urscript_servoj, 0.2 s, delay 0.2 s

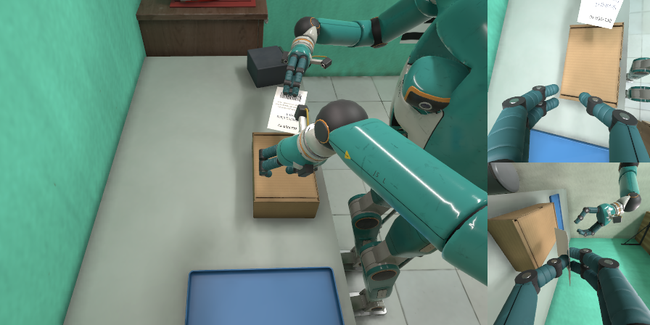R joints 11 42 -9 120 103 -52 -56, 385 -101 971, 27 94 -19, 4 19 98, 0, tips 0 -7 144, 12 6 146, -12 6 146. L joints 80 75 -73 123 86 -52 68, 432 142 970, 26 -41 -88, -97 -8 -25, 30, tips 0 24 145, 12 -23 146, -12 -22 146. Torso joints 486. Base. Camera 514 585 1500, -1 -65 -76, -100 2 0
servoj([0.1954, 0.7293, -0.1620, 2.0894, 1.7946, -0.9120, -0.9687]) # right
rq_move(255) # right
set_thumb([0.000, -0.007, 0.144]) # right
set_index([0.012, 0.006, 0.146]) # right
set_middle([-0.012, 0.006, 0.146]) # right
servoj([1.3935, 1.3150, -1.2789, 2.1485, 1.5050, -0.9158, 1.1948]) # left
rq_move(195) # left
set_thumb([0.000, 0.024, 0.145]) # left
set_index([0.012, -0.023, 0.146]) # left
set_middle([-0.012, -0.022, 0.146]) # left
set_torso([0.486])
set_base([0.000, 0.000, 0.0000])

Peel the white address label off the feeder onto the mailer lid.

servoj([0.4803, 0.5869, -0.3609, 1.8364, 1.8196, -1.0527, -1.0619]) # right
set_thumb([0.000, 0.003, 0.139]) # right
set_index([0.012, -0.002, 0.142]) # right
set_middle([-0.012, -0.001, 0.142]) # right
servoj([1.3931, 1.3154, -1.2787, 2.1495, 1.5053, -0.9149, 1.1949]) # left
rq_move(194) # left
set_index([0.012, -0.023, 0.147]) # left
set_middle([-0.012, -0.023, 0.146]) # left
set_base([0.000, 0.000, 0.0001])
